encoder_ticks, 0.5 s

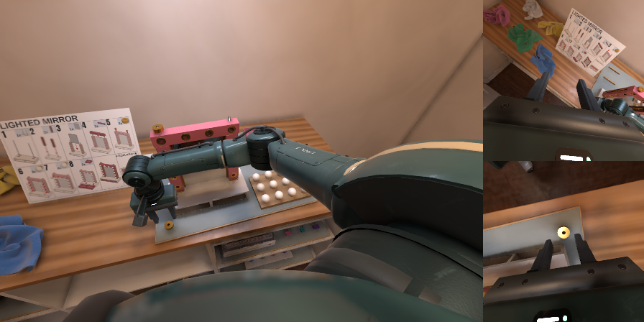R joints 67 13 -87 76 68 -82 82, 481 -26 74, 0 0 -100, 32 95 0, 43. L joints 86 57 -44 123 69 -108 56, 460 272 491, 70 6 -71, 9 -100 0, 54. Torso joints 437. Base. Head -35 44. Camera 97 -47 609, 59 -41 -70, -57 -82 0
2805,2201,1056,2911,2825,1116,2984,43,3032,2698,1548,3450,2832,821,2690,54,437,0,0,2048,1650,2549

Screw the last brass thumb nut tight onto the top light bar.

2765,2181,1042,2858,2797,1160,2965,43,3032,2698,1548,3450,2832,821,2690,54,437,0,0,2048,1650,2549
